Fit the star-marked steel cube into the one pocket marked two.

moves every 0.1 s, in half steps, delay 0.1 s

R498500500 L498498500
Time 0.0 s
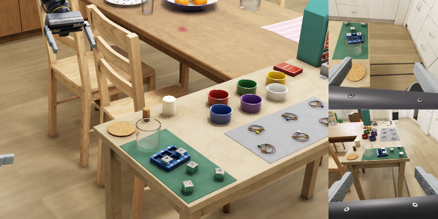C530 R415672499577526559561498421110e341585468 L437671630540548422412495453110e369589640

L512502489502498500500
L532508474504498503500
L552516457507496505500
L568522447509492507500
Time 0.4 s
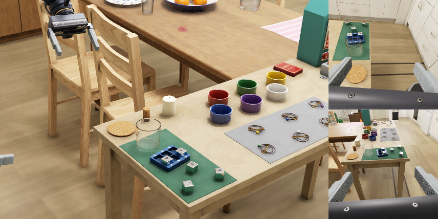C530 R415673499577526559561498421110e341585468 L441672627540550423413495452110e370589640

L577524440513490508500
L579526438515490510500
L581528438517488510500
L581528438517486510489
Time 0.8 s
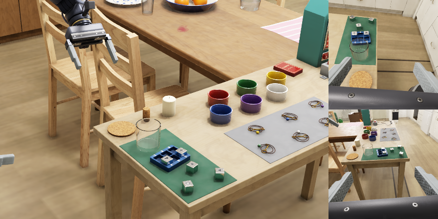C530 R415673499577526559561498421110e341585468 L458677614541559430416494446110e376591640

L579530440516486512500
L579530440516488512479
R498498500 L579532440518488513500
L579534442518486513479
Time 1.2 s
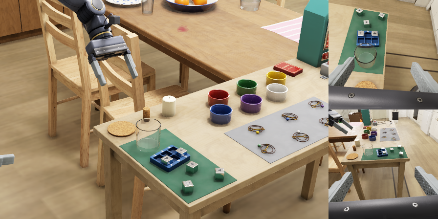C530 R415673499577526559561498421110e341585468 L475684602540570441422493438093e388594637

L576536444519486511500
L577538442519486511490
L574540443519486511500
L577544442518486513490
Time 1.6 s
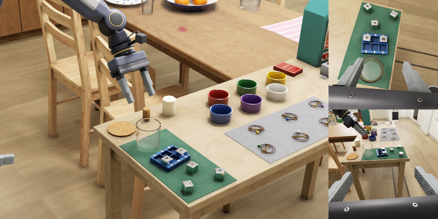C530 R415672499577526559561498421110e341585468 L491692590538581455429495430069e403598625

L574546445517488510500
L572548445515490510493
L568552449515490508500
L566558448513490508500
